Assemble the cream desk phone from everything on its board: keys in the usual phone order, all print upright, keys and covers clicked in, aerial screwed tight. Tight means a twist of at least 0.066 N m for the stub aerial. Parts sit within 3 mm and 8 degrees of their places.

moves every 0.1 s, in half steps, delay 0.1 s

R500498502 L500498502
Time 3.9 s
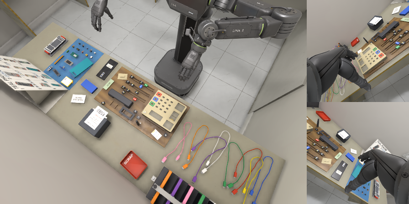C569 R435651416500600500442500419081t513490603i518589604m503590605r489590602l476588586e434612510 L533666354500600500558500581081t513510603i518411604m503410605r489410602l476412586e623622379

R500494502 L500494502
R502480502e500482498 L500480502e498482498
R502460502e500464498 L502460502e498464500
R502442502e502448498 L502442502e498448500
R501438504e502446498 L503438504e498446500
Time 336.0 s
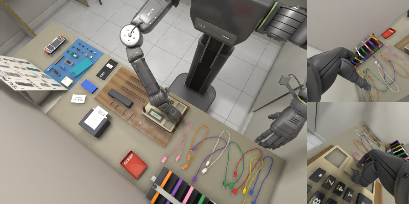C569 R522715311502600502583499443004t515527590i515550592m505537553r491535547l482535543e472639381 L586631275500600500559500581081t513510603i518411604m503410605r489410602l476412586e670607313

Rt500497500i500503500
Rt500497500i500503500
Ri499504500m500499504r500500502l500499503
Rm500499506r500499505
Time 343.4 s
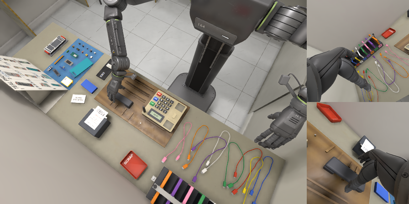C569 R444705341500600500443500418081t513490603i517588604m503584606r489582604l476579590e452627428 L586631275500600500559500581081t513510603i518411604m503410605r489410602l476412586e670607313

Rm500503500
Rl500502499
R502504502t500509501i500495501m500494500r500494500l500492504
R502514502i500489501m500488500r500488500l500492505
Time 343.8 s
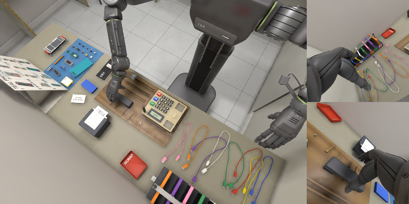C569 R444705341500600500443500418081t512490603i517589604m503590605r489590602l477587586e452627428 L586631275500600500559500581081t513510603i518411604m503410605r489410602l476412586e670607313

R502520502i500494500m500489500e502506487
R500518502t500505500i500496500m500495500r500496500
R498512500r500498500
Rt500508501i500496501m500498500
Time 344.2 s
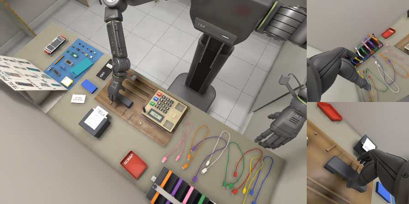C569 R445707341500600500443500418068t513499604i517580605m503578605r490579602l476579590e453628427 L586631275500600500559500581081t513510603i518411604m503410605r489410602l476412586e670607313

R500502502t500502500i500499500m500499500
Rt500505500i500498500m500498500
Rt500497499m500499500
Rt500497500
R502502502
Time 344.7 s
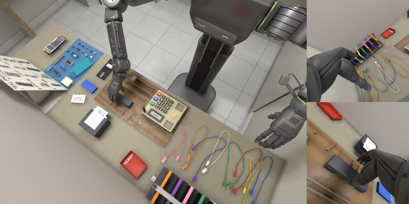C569 R444709341500600500443500418059t513505605i517577606m503577605r490578602l477579590e453628426 L586631275500600500559500581081t513510603i518411604m503410605r489410602l476412586e670607313

R500518502
R500534502m500501500
R500542502
R503540504
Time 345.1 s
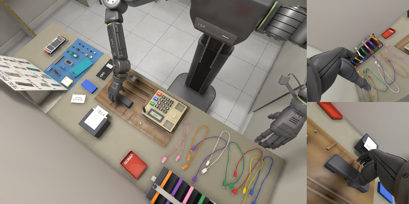C569 R444711341500600500443500418063t512501605i517577606m503577605r490578602l477579590e453629425 L586631275500600500559500581081t513510603i518411604m503410605r489410602l476412586e670607313

R500530502
R500520502t500502500i501499500m500497500r500498500l500493502
R500510502t500507500i501493500m500491500r500493500l500488502
Rt500511500i500489500m500488500r500489500l500485501
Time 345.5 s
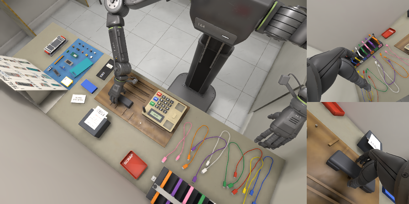C569 R445717341501600500443500418063t512502605i517577606m503577605r490578602l477579590e454632424 L586631275500600500559500581081t513510603i518411604m503410605r489410602l476412586e670607313

Rt500511500i500490500m500488500r500489500
Rt500510500i500490500m500495500r500490500l500497499
Rt500503500i500495500m500495500r500495500l500499500
Ri500498499m500499499r500495500l500498500
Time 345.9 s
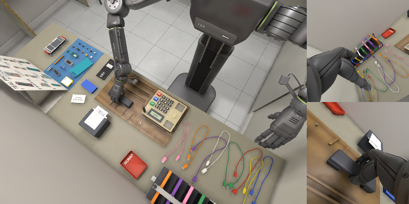C569 R445718341500600500443500418040t513513605i518565606m503565605r490565603l477563592e454633424 L586631275500600500559500581081t513510603i518411604m503410605r489410602l476412586e670607313

Rt501512498i500495499m500497499r500498499
Rt501521495i500491498m500496499r500497499
Rt501523495i499490498m500495499r500497499
Rt501523494i499487497m500492498l500498500
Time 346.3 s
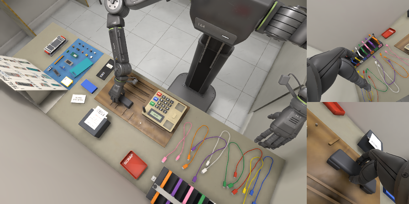C569 R445718341500600500443500418037t513514604i518563605m503564605r489563602l476561592e454633424 L586631275500600500559500581081t513510603i518411604m503410605r489410602l476412586e670607313

R500494502i500486497m500491498l500497500
R500486502
R500472502
R502454502500496500500
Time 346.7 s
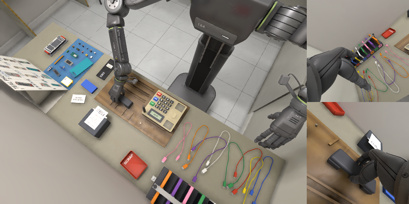C569 R444717341500600500443500418036t514514604i518563605m503563605r489563602l476559592e454633424 L586631275500600500559500581081t513510603i518411604m503410605r489410602l476412586e670607313

R508426500500482500500e487454517
R519398494498466500500e485434526
R542378487500452500500
R569370478500442500500t499523495
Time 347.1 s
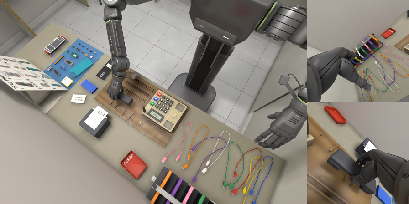C569 R446704340500600500453500412036t514514604i518563605m503563605r489563602l476558592e452626427 L586631275500600500559500581081t513510603i518411604m503410605r489410602l476412586e670607313

R599382467500436500500
R623402461500434500500
R640428455500432500500
R651450451500434500500e502472428
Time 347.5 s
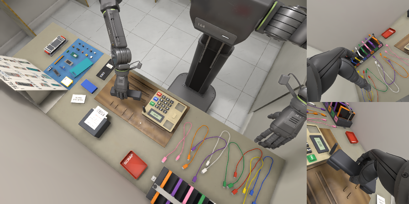C569 R462686334499600500486500401036t512513605i518562605m503563605r489563602l476558592e451617428 L586631275500600500559500581081t513510603i518411604m503410605r489410602l476412586e670607313

R657468449500434498500
R659482449500434498500
R659496449500432498500
R659510449500432498500
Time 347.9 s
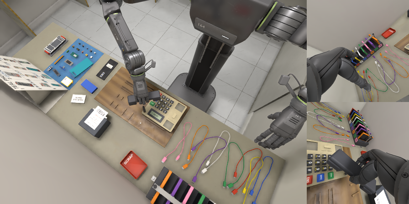C569 R487681325500600500524500403036t512513605i518562605m503563605r489563602l476558592e451613415 L586631275500600500559500581081t513510603i518411604m503410605r489410602l476412586e670607313

R655530450500434498500e544518375
R647552451500434498500e555526372
R626578460498436500500
R602598469498440500500
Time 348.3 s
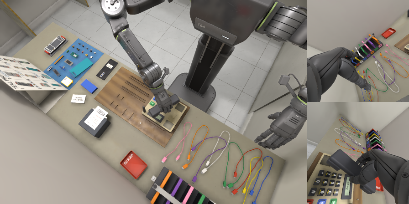C569 R509685317500600501554500416036t512513605i518562605m503563605r489563602l476558592e457615395 L586631275500600500559500581081t513510603i518411604m503410605r489410602l476412586e670607313

R569598480498450498500
R541588490498460498500
R518566498498474498500
R507546503498484500500
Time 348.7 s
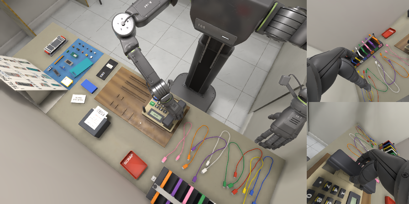C569 R523702312500600500579500438036t512513605i518562605m503563605r489563602l476558592e466626382 L586631275500600500559500581081t513510603i518411604m503410605r489410602l476412586e670607313

R503526504t501524494i499488498m501493499
R500512502500496500500
R500504502
hold
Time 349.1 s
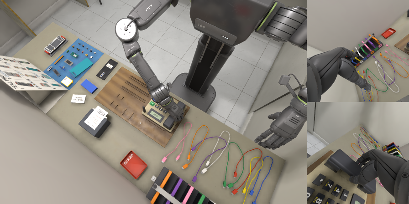C569 R523707312500600500582500442037t512514605i518563605m504563605r489563602l476558592e468632382 L586631275500600500559500581081t513510603i518411604m503410605r489410602l476412586e670607313

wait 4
R499496504
hold
hold
hold
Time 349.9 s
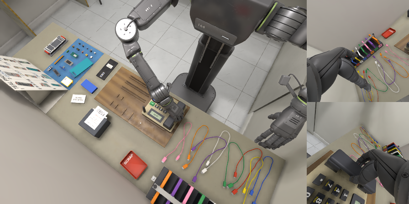C569 R523707312500600500582500443036t512514604i517563606m504563606r489563602l476558592e468632382 L586631275500600500559500581081t513510603i518411604m503410605r489410602l476412586e670607313

R498506502498500500500
R498512502
R501516504
R501512504
R501508504
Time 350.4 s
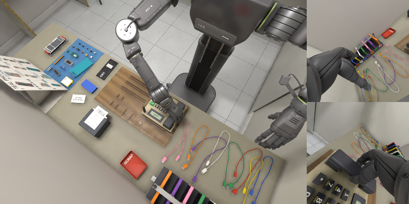C569 R523709312500600499582500443036t512514604i517563606m504563606r489563602l476558592e469633382 L586631275500600500559500581081t513510603i518411604m503410605r489410602l476412586e670607313

R500506502t500518496i500490498m500494498r501498500
Rt500506499i500497499m500498499r500499500
R498502502t500499500i500501500m500501500r500501500l500501500
Rt500499500i500501500m500501500l500501500
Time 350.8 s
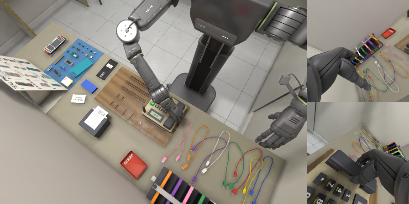C569 R523710312500600499582500443037t512513604i518563605m504563605r490563603l477559592e469634382 L586631275500600500559500581081t513510603i518411604m503410605r489410602l476412586e670607313

Rt500499500i500502500m500502500r500502500l500502500
Rt500498500i500502500m500502500r500502500l500503500
Rt500495500i500505500m500505500r500505500l500508500
Rt500494500i500507500m500507500r500507500l500513500
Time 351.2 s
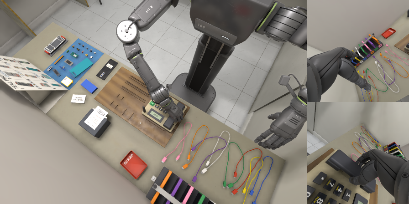C569 R523710312500600499582500443042t512511604i518566605m504566606r489566603l477561592e469634382 L586631275500600500559500581081t513510603i518411604m503410605r489410602l476412586e670607313

Rt500496500m500505500
Ri500503500
Rt501500500l500502500
R501492504
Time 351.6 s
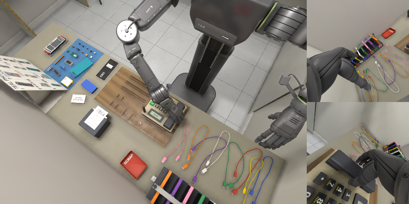C569 R523710312500600499582500443054t512506604i518572606m504572606r489572603l477574592e469634382 L586631275500600500559500581081t513510603i518411604m503410605r489410602l476412586e670607313

R501484504498502500500t500501500
R499470504498506500500e492474500
R495456507500514500500e484458503
R480438522500534500500e467432519
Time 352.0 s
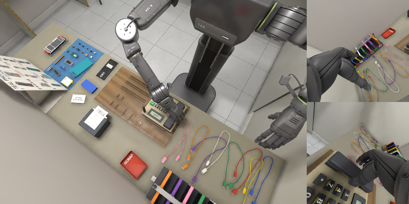C569 R523707313500600499581500441053t513507604i518572606m504572606r489572603l477574592e468632382 L586631275500600500559500581081t513510603i518411604m503410605r489410602l476412586e670607313

R462426543502556500500e451434549
R437426572502576500500
R417434593500592498500
R401450606498602498500
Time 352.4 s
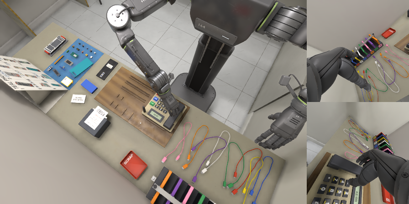C569 R516696320499600500558501419053t512507604i518572606m504572606r489572603l477574592e461622389 L586631275500600500559500581081t513510603i518411604m503410605r489410602l476412586e670607313

R392466612498604498500
R392480612498602500500
R397490607500594500500e487512633
R415498591500580500500e495502603
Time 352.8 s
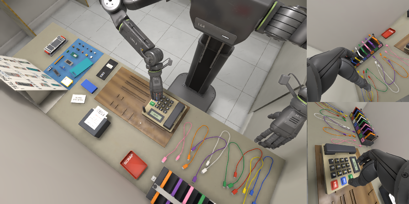C569 R499690338500600499504499400053t512507604i518572606m504572606r489572603l477574592e453626416 L586631275500600500559500581081t513510603i518411604m503410605r489410602l476412586e670607313

R433502571502564500500
R453506550502546500500
R468508535502530500500
R484506520500516502500
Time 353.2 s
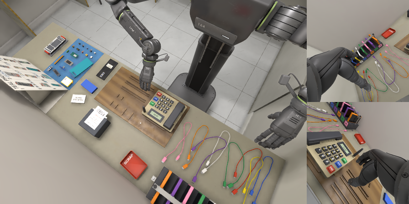C569 R488691350500600499469499405053t512507604i518572606m504572606r489572603l477574592e452626431 L586631275500600500559500581081t513510603i518411604m503410605r489410602l476412586e670607313

R492504512500508502500
hold
hold
hold
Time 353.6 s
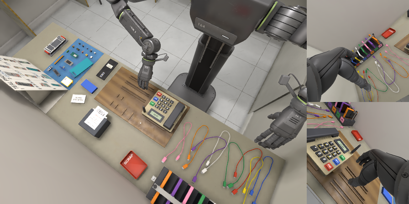C569 R487691351499600499464499407053t512507604i518572606m504572606r489572603l477574592e453627433 L586631275500600500559500581081t513510603i518411604m503410605r489410602l476412586e670607313

hold
hold
R500500502
hold
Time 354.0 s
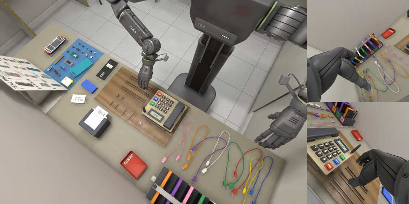C569 R487691351499600499464499407053t512507604i518572606m504572606r489572603l477574592e453627433 L586631275500600500559500581081t513510603i518411604m503410605r489410602l476412586e670607313

hold
hold
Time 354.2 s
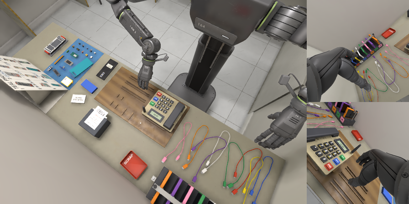C569 R487691351499600499464499407053t512507604i518572606m504572606r489572603l477574592e453627433 L586631275500600500559500581081t513510603i518411604m503410605r489410602l476412586e670607313

hold
hold
hold
hold
R500500502
done
